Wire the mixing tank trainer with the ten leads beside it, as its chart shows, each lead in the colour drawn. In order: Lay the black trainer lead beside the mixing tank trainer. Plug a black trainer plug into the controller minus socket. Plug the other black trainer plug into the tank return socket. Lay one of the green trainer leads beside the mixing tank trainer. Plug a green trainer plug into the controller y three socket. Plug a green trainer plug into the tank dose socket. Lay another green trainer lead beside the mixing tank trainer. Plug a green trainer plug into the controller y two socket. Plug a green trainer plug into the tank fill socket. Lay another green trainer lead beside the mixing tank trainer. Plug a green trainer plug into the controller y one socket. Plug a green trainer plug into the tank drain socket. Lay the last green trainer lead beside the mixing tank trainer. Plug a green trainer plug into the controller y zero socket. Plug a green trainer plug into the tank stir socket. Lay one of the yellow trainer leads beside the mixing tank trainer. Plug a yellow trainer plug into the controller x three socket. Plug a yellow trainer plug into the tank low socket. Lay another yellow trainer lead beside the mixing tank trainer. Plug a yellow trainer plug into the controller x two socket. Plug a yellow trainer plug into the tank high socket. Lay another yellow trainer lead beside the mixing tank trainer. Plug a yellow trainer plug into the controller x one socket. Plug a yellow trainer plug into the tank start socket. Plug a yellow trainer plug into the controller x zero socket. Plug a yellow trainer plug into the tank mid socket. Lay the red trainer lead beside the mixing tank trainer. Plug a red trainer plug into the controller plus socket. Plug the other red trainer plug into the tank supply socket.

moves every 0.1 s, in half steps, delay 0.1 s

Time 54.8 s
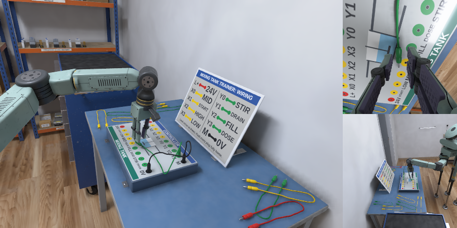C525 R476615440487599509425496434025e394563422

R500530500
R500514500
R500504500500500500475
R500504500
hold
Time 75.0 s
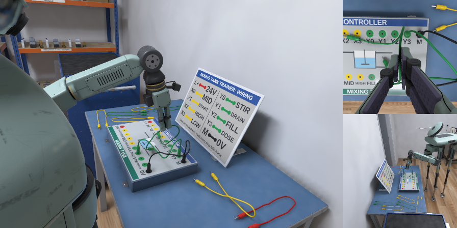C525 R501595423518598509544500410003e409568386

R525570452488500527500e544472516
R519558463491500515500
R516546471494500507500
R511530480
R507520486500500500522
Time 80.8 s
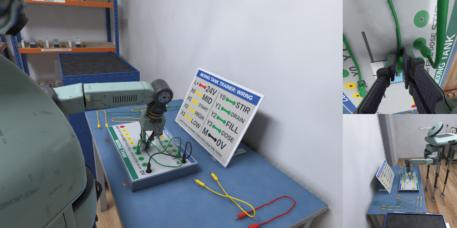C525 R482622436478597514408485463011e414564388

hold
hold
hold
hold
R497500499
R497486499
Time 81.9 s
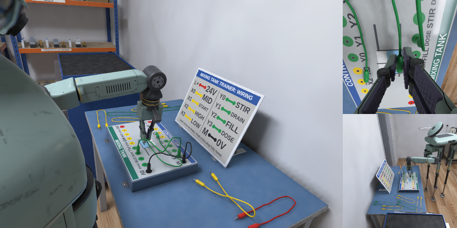C525 R482610436494600506410497457011e411563386

R511452504470472447500
R514456507468472446500
R520460506466472447500
R527466506462474449500
R533478505459476452500
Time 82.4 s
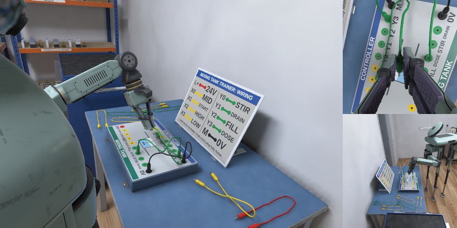C525 R486598438542589484430521432011e404574384

R542492506458478453500
R545510504456480454500
R544522505454482455500
R537536504449484455500
R531546502451488458500
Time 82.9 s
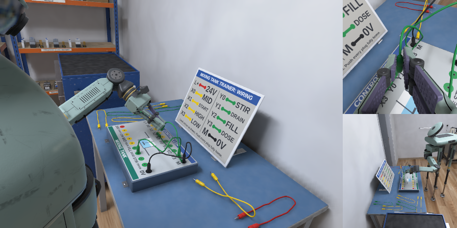C525 R496598439576557468451517414011e406594385

R538558492458492464500
R546562484466496473500
R542550481481498487500
R531532486
R514514492
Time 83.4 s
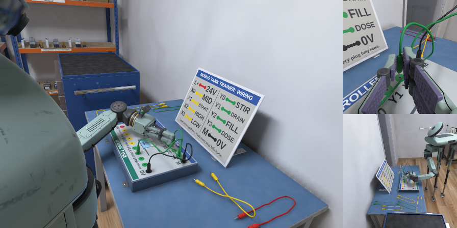C525 R507612437589521460459500409011e411618382

R505506496
hold
R500500500
hold
hold
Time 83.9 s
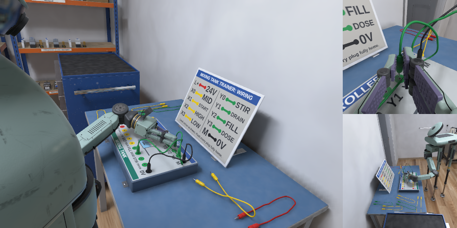C525 R508614436589521460460500409011e411619382

hold
hold
hold
R500500500499500498500
R500504500497500499500
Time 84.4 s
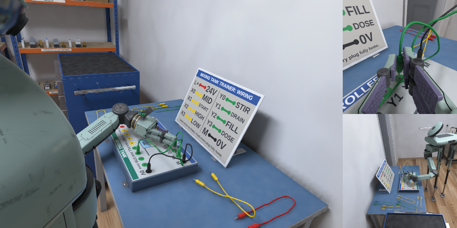C525 R508614436589521460460500409011e412619382

R499506498496500500500
R499508498
R498508501
R500512500
R500514500
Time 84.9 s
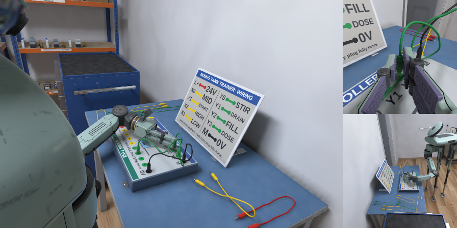C525 R508615436589520460460498409011e412620382

R500510500
hold
hold
hold
R502516499502500504500
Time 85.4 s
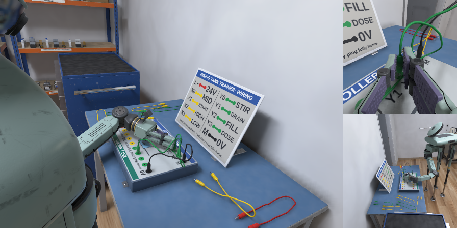C525 R508616436590519460460498409011e412621381

R502526499502500505500e497496499
R502528499501500506500
R502530499501500506500
R504530498
R504522498
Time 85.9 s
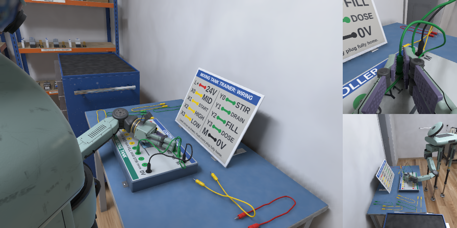C525 R508619436590521461460499408011e412621381

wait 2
R502510499500502504500
R500500500498502501500
R500498500
R502498499500500500514
hold
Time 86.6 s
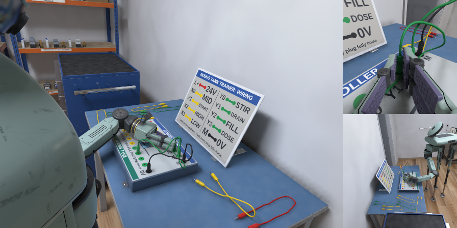C525 R508619436589520460459498409011e412621381

hold
hold
hold
hold
R496500502
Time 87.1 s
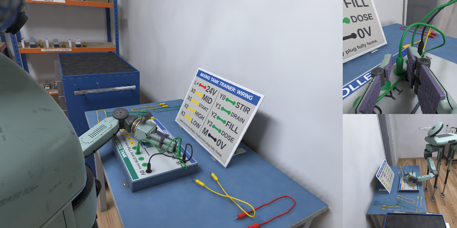C525 R508619436589520460460498409025e412621381

R485498506
R472492515501500502500
R458482523512500508500
R454472525525500517500
R464464522538502527500
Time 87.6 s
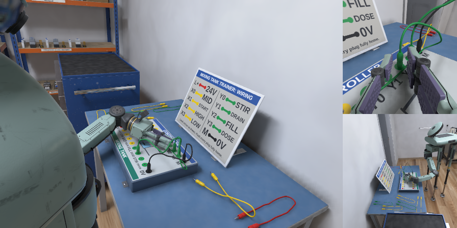C525 R502617439589523461460500409025e411618382

R482466514548506536500
R492466512553510540500
R496468511553512542500
R498470514550514544500e502400514
R497476519548516544500
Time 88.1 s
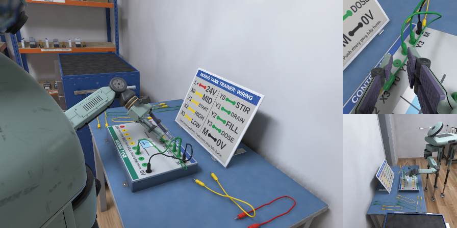C525 R497608443573564474450523416025e406596385

R495480524546518545500
R493488525542520547500
R495492524539522548500
R496496526538524551500
R496498526534524553500
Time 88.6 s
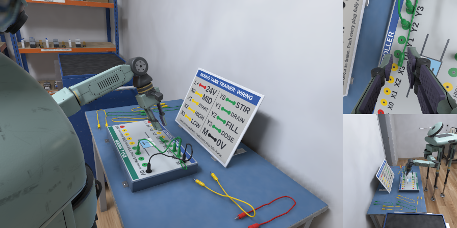C525 R496604449535593496426526438025e413573389

R496504526531524552500
R495512528526522550500
R495518528520520546500
R495526519512512527500
R496532511
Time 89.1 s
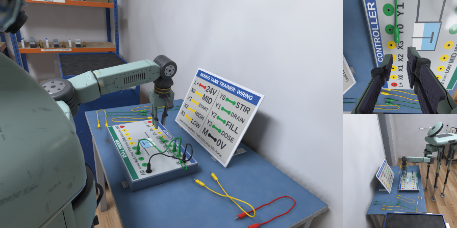C525 R494606456492598518409500460025e426559393

R495524504
R499510503500500500500
hold
hold
R506500493497496499500
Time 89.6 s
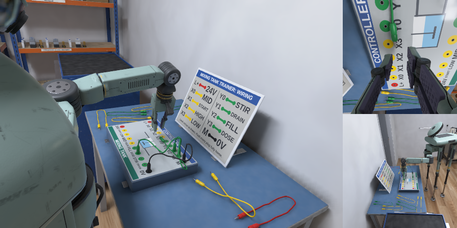C525 R494610458488597520408496462025e427561393

R511500484495492498500
R519500474492488497500
R528500468491486495500
R527500471492490497500
R516502478
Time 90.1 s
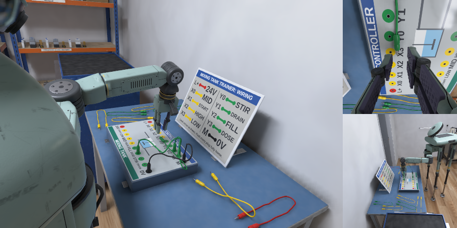C525 R497610453489598515411497455025e429561394

R508502488
R503500497
hold
hold
R500512500
R500524500499500498500
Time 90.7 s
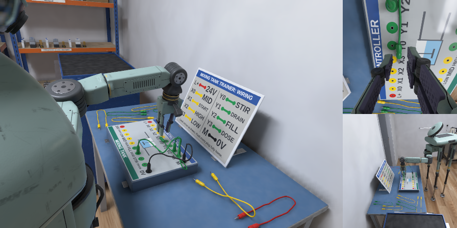C525 R500610450489599513412496453025e430561395

R500540500
R500550500499500498500
R500544500
R498530501
R498514501
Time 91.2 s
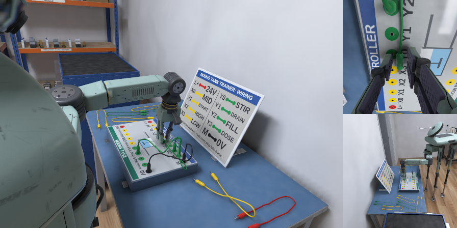C525 R500620450490599512412497453025e429565395

R500504500500500500475
hold
hold
hold
hold
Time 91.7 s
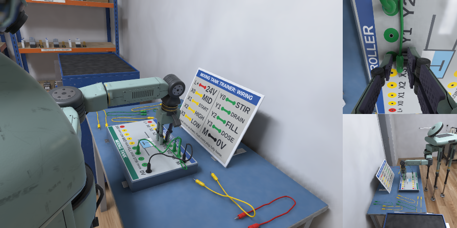C525 R500622450490599512412497453025e429566395

hold
hold
hold
R500502500
hold
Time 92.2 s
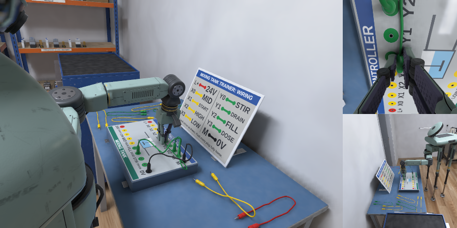C525 R500622450490599512412497453011e429566395

hold
hold
R500500500
R500486500
R500468500500498496500
R494450501498490481500
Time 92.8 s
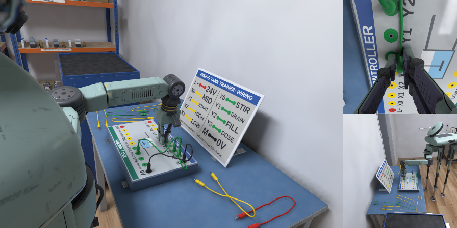C525 R500622450490599512412497453011e429566395

R487442499493480464500
R479448496486474449500
R471458493484470444500
R459474492481468441500
R454484490477470442500
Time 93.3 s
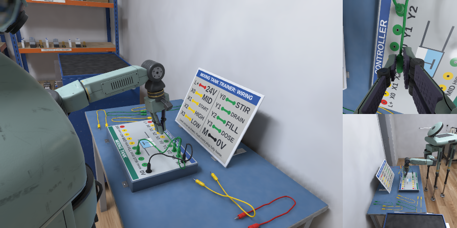C525 R497609449516598507422517440011e414569390

R449492488471472443500
R451496487469474444500
R449500488465476445500
R451502487464480448500
R449504488460482448500
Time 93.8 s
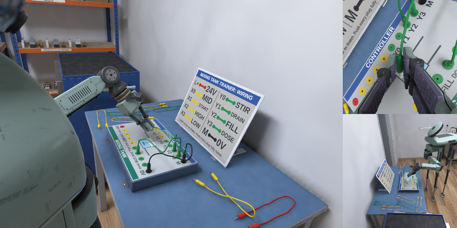C525 R483605446566575497459533415011e395591377

R452504486458484449500
R452506486456488449500
R453510483457492451500
R456522475462496458500
R465532470468498468500
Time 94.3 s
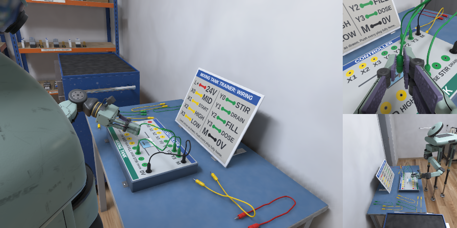C525 R470607442594533487483512402011e391615366

R490534478481500482500
R512528488
R517516495
hold
hold
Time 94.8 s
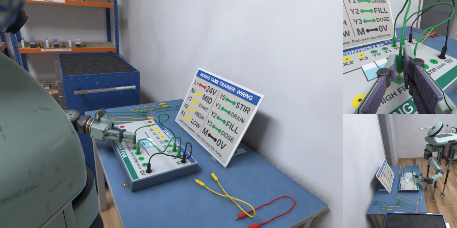C525 R468614437598515484484499401011e393626360

hold
hold
R501504502
R499508503
R498510501
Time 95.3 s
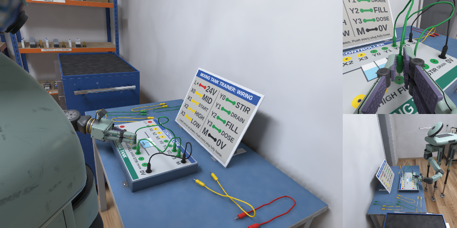C525 R468614437598516484484500401011e393626360

R500510500
R500512500
R500512500
R500510500
hold
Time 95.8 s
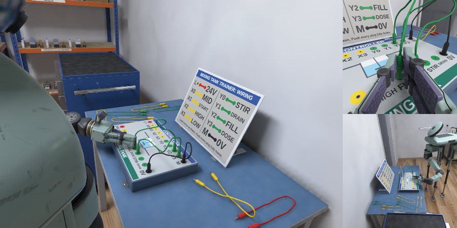C525 R468617437598515484484500401011e393627359

hold
hold
R501514502502500504500e495496498
R503526501501500506500
R503528501501500506500
R503528501
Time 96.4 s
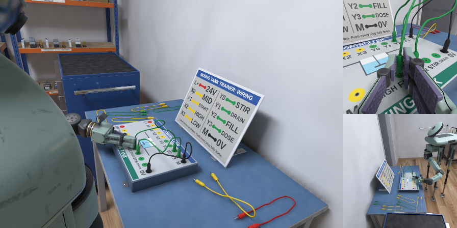C525 R468618437597516484484500401011e393627359

R503522501
hold
R503520501501500506500
hold
hold
R501510502499500503500
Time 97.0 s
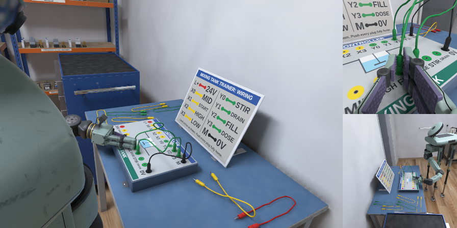C525 R468620437598516485484501401011e393628359

R499500503498500501500
R498498501
R500498500500500500514
hold
hold
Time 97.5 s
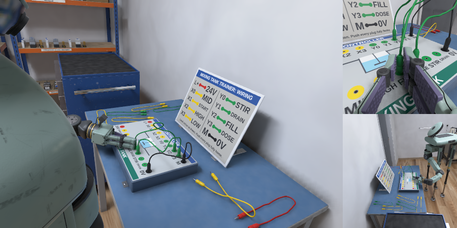C525 R468620437598516484484500401011e393628359

hold
R500500500
hold
R498500501
R486498504
R472488506
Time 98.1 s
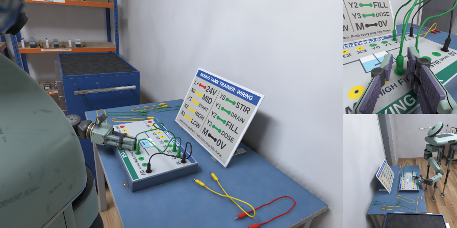C525 R467619437598516484484500401025e393628359

R461460506503500503500
R458432508508500508500
R470410507517504519500
R489400505525506528500
R503396501532508532500e481388530
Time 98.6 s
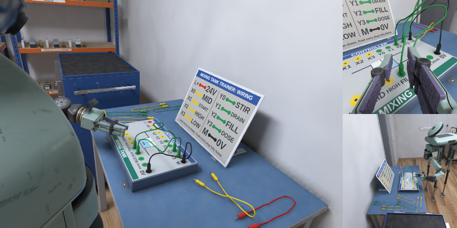C525 R459604439595526485482507402025e389618361

R507392501532510532500
R513394501530512533500
R522398501530514533500
R536402502530514533500
R549410502528514534500
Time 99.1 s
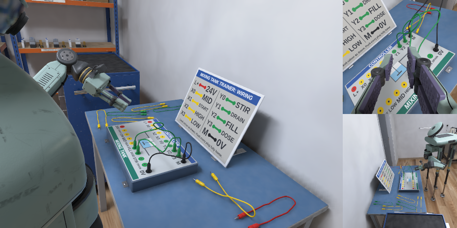C525 R462576439581558487467525409025e388588370

R564432502523516532500
R576452504520514526500
R565476504512508517500
R543492503505504507500
R519500503
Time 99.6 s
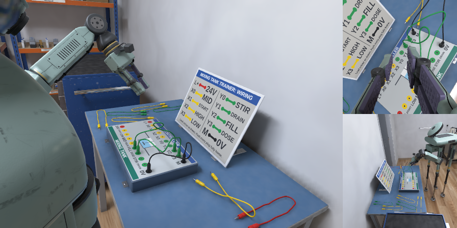C525 R478562440564576490451530418025e401565380

hold
hold
hold
B501501500
B503504500
B505509500
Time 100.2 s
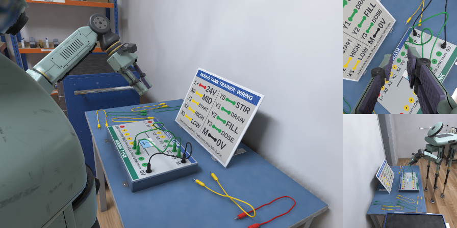C525 R480562440564576490451531419025e402565381

B509513500
B512518500
B515522500
B517526500
B520529499
